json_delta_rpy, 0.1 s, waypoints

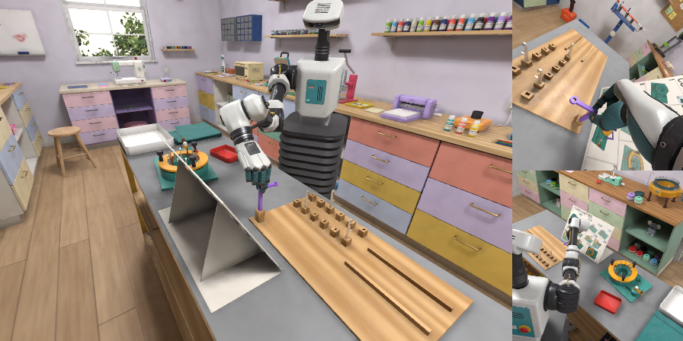R 696 -48 129, 1 7 -100, 62 78 6, 0, tips 16 35 125, 16 55 126, 6 45 63, -10 42 56, -22 41 51. Base. Camera 1279 151 504, -83 -31 -46, -35 94 1

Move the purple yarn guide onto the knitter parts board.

{"arm": {"position": {"x": 0.3, "y": 0.1, "z": -6.3}, "rotation": {"roll": 0.0, "pitch": -0.1, "yaw": 0.0}, "thumb": {"thumb_x": 1.4, "thumb_y": 9.2, "thumb_z": -2.5}, "index": {"index_x": 1.7, "index_y": -8.7, "index_z": -3.3}, "middle": {"middle_x": 0.0, "middle_y": 0.0, "middle_z": -0.1}, "ring": {"ring_x": -0.1, "ring_y": 0.3, "ring_z": -0.1}, "little": {"little_x": 0.4, "little_y": 0.0, "little_z": -0.1}}, "base": {"forward": -0.2, "left": -0.8, "turn_left": 0.1}}
